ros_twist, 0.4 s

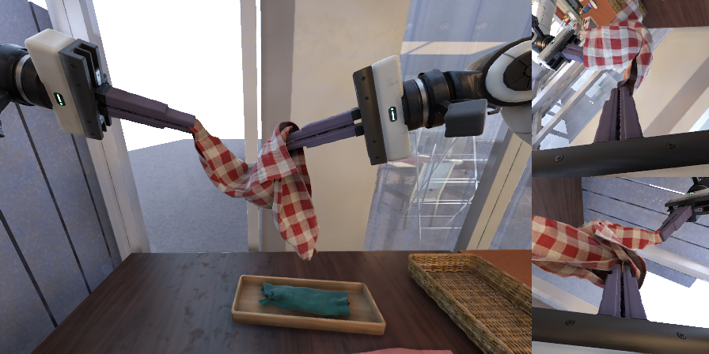R 484 -40 539, 41 86 -31, -1 35 94, 2. L 490 139 572, 36 -88 -29, 47 45 -76, 2. Base. Head 0 17. Camera 163 0 574, 95 0 -30, 0 -100 0

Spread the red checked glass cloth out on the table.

right_twist: {linear: {x: 0.014, y: -0.033, z: 0.114}, angular: {x: 0.42, y: 1.26, z: -0.43}}
right_gripper: {position: 0.000}
left_twist: {linear: {x: 0.006, y: -0.050, z: -0.176}, angular: {x: -0.30, y: 0.43, z: 0.13}}
left_gripper: {position: 0.005}
cmd_vel: {linear: {x: 0.000, y: 0.000}, angular: {z: 0.000}}
head: {pan: 0.00, tilt: 0.00}
